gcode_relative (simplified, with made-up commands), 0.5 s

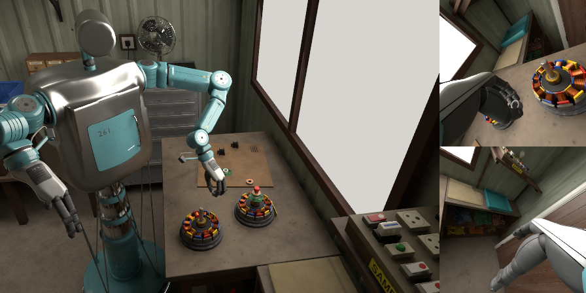R 451 -374 438, 0 0 -100, 100 0 0, 96, tips 15 -12 123, 21 106 124, 4 106 125. L 442 194 131, 0 1 -100, -100 4 0, 15, tips 15 -32 124, 23 -62 125, 7 -62 125. Base. Camera 1038 -567 960, -51 67 -54, 79 62 2

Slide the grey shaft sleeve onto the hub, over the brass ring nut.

T2 G91 G1 X22.8 Y-95.9 Z32.0 A-0.3 B0.0 C-29.6 S0.2
